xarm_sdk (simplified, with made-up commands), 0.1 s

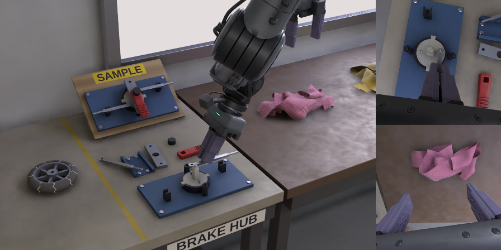R 552 -25 237, 0 0 -100, 28 -96 0, 94. L 337 358 69, -6 48 -88, 99 10 -1, 8. Base. Camera -606 781 759, 80 -32 -50, -37 -93 0
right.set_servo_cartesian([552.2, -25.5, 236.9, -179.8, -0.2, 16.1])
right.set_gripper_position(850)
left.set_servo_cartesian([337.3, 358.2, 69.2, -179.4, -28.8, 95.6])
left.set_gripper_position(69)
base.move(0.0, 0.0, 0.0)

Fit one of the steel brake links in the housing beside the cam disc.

right.set_servo_cartesian([552.5, -25.6, 237.1, -179.8, -0.2, 16.1])
left.set_servo_cartesian([337.9, 358.6, 62.8, -179.9, -29.0, 96.0])
left.set_gripper_position(0)
base.move(0.0, 0.2, 0.0)
